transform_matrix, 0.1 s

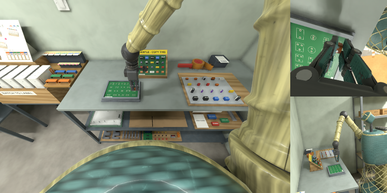R 602 25 98, -1 -1 -100, -100 8 1, 13. Base. Camera 127 -6 554, 65 -5 -76, -7 -100 0
matrix: -0.080 -0.997 -0.006 0.602 -0.997 0.080 -0.014 0.025 0.014 0.005 -1.000 0.098; gripper: 0.013
base: 0.000 0.000 0.000

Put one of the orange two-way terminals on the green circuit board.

matrix: -0.079 -0.997 -0.006 0.601 -0.997 0.079 -0.008 0.039 0.009 0.005 -1.000 0.094; gripper: 0.000
